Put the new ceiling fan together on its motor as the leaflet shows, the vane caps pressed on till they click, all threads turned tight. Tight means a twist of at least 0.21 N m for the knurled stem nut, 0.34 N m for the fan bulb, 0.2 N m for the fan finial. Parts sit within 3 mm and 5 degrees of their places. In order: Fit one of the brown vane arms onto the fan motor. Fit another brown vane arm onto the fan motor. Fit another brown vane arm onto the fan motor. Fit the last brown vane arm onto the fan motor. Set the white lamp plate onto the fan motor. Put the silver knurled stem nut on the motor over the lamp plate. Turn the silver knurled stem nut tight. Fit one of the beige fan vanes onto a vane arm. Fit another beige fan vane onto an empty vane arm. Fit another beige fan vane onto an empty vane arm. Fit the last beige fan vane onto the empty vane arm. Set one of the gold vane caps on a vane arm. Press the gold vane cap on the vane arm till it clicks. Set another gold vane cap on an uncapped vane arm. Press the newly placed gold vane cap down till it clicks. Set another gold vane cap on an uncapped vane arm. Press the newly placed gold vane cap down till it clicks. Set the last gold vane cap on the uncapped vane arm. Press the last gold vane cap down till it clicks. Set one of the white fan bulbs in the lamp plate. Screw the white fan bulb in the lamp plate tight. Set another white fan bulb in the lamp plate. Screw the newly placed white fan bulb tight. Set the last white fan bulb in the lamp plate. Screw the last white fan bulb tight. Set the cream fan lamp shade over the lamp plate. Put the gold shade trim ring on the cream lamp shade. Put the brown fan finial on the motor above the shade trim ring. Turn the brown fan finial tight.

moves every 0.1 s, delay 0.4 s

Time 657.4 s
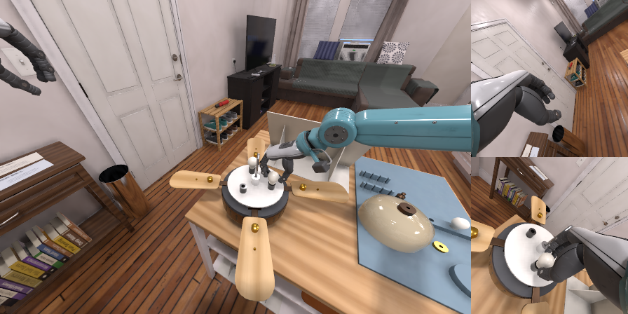C540 R530589336500600499424500565029t515526624i521571625m504568625e607519283 L403519332498594534505534406026t515474624i521432625m505432625e369524245 E500539

R499499501500550500500t502509498i499494499m500496499
R499499501500554500500t502510498e460491520
R499499501500556500500
R499499501500557500500e451496519
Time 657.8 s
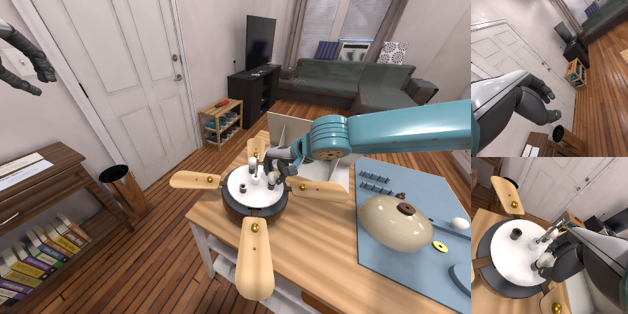C540 R530589336500600499470501595027t514527624i521571625m504568625e601516286 L403519332498594534505534406026t515474624i521432625m505432625e369524245 E500539

R499499501500557500500
R500499501500557499500e454506514
R500499501499556499500
R500499501499550500500
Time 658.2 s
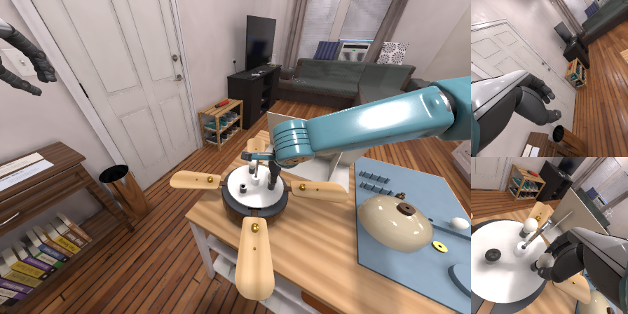C540 R530589336499600500548501588028t514526624i521570625m504567625e584514294 L403520332498594534505534406026t515474624i521432625m505432625e369524245 E500539

R500499501500541500500e477510505
R500499500500525500500
Rt504512497
hold
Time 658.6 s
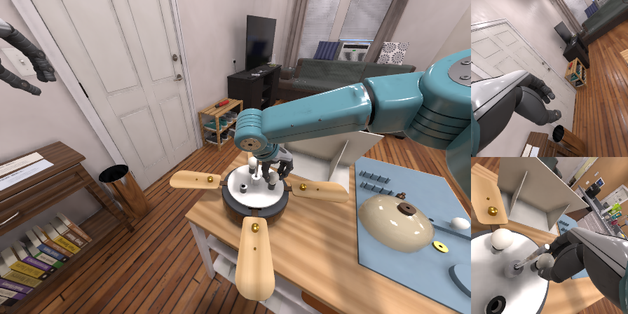C540 R530589336500600500596500529028t514526624i521569625m504567625e567518299 L403519332498594534505534406026t515474624i521432625m505432625e370524245 E500539

hold
Rt502507498i500497499m500498499
R501499501500499500500t500501500i500499500m500499500
R501499501500487500500t499499500i500501500m500501500
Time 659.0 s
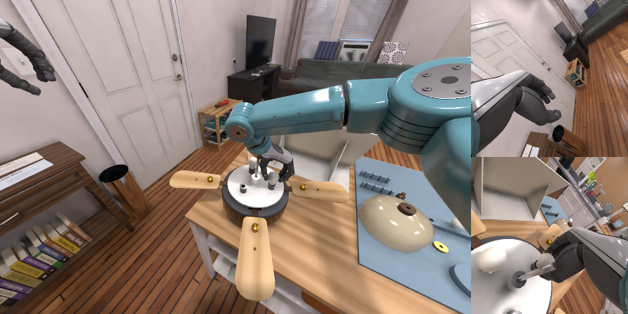C540 R529589336500600500600500507028t515526624i521570625m504567625e563520299 L403519332498594534505534406026t515474624i521432625m505432625e369524245 E500539

R500499501500473501500t499499500i500502500m500502500
R500500500499458501500t500499500i500502500m500503500e526487493
R501500499500449500500t500498500i500503500m500503500
R501500499500445500500i500501500
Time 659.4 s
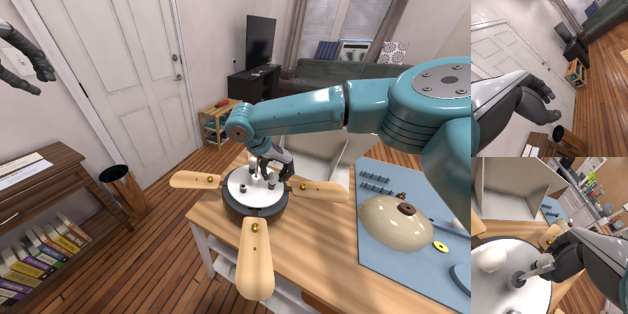C540 R530589336500600500599500514030t514524624i521570625m504568625e564519299 L403519332498594534505534406026t515474624i521432625m505432625e370524245 E500539

R500500499500444501500i500499500e545493485
R500500499500444501500i500499500
R501500499500445500500t500499500m500501500
R501500500500445500500e545507479
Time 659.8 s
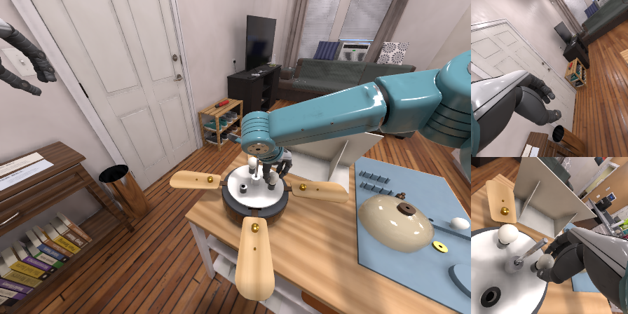C540 R530589336500600500574500567035t514522624i521573625m504571625e573516297 L403520332498594534505534406026t515474624i521432625m505432625e369524245 E500539

R501500501500446501500
R501500500500453501500e526502483
R501500500500461501500
R500500501500465501500
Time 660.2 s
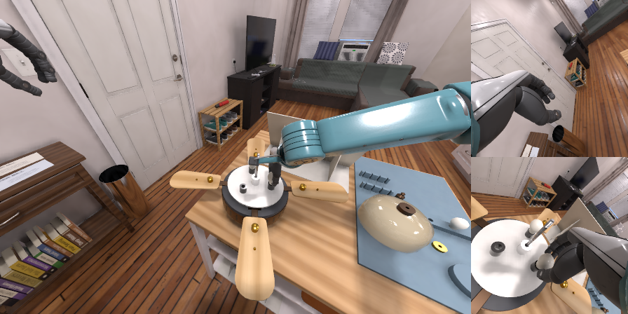C540 R530589336500600500491500600036t514521624i521572625m504572625e597516288 L403520332498594534505534406026t515474624i521432625m505432625e369524245 E500539

R500500502500465500500e510520500
R501499502500466500500e509529503
R501500500500476501500t501500500
R500500500501489501500
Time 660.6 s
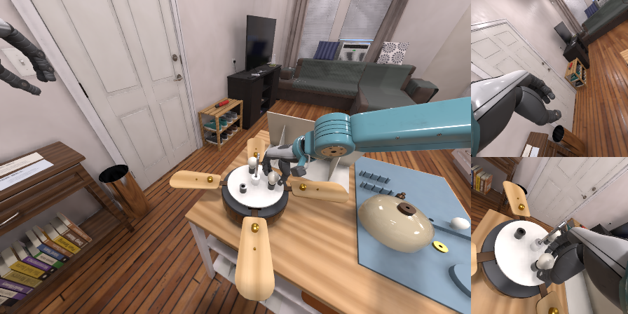C540 R530589336500600499434500576036t514521624i521572625m504572625e606517283 L403519332498594534505534406026t515474624i521432625m505432625e369524245 E500539

hold
Rm501500500
Rt500502500i500499500m501498500
Rt500505500i500495500m500495500
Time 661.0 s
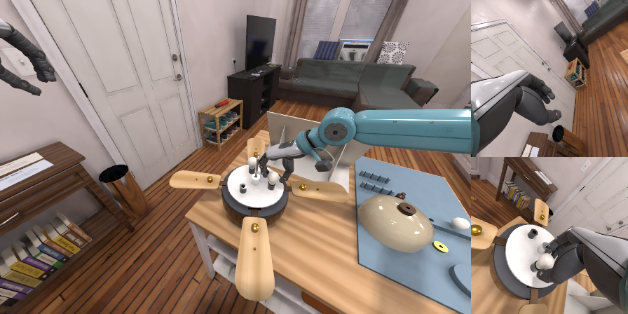C540 R530589336499600500413499549036t515521624i521572625m504572625e608526284 L403519332498594534505534406026t515474624i521432625m505432625e369524245 E500539

Rt500505500m500495500
Rt500505500i500498500m500495500
R500501500499501499500t500499500i500501500m500495500
R500501499499512499500t500504499i500497499m500499499
R500500499500525500500t501509498i500493499m500498499
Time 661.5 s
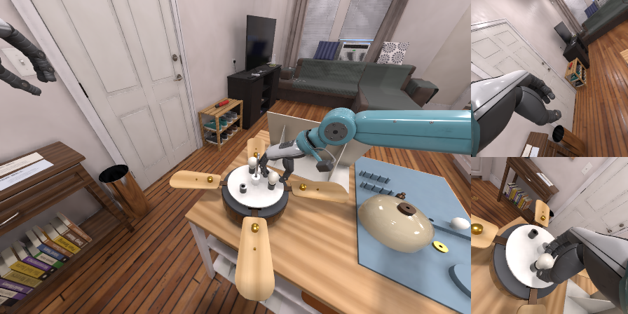C540 R530589336499600500413499549033t515523624i521571625m504571625e608526284 L403519332498594534505534406026t515474624i521432625m505432625e369524245 E500539

R500500499500532500500t501512497i500491498m500498498e497486498
R500500499500536500500t502510498i499493499
R500499500500538500500i499492498m500496498
R499499500500543500500t502510498
